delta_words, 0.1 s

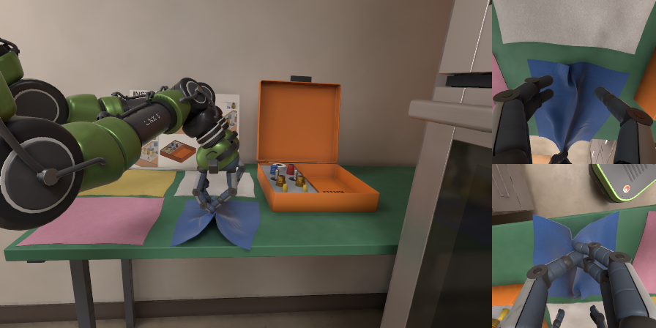R -54 268 587, -1 100 0, -100 -1 -8, 0, tips 0 5 139, 12 9 143, -12 2 144. L -59 275 762, -3 100 0, 100 3 5, 62, tips 0 40 145, 12 -39 146, -12 -39 147. Base. Camera 343, 1 27 96, 100 -5 0

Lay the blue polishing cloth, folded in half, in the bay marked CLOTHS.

Rt500515490i500488495m500481489 L right 2 down 10 near 2 cw 2 tipright 1 open 1t500500500i500501500m500499501 B500500500
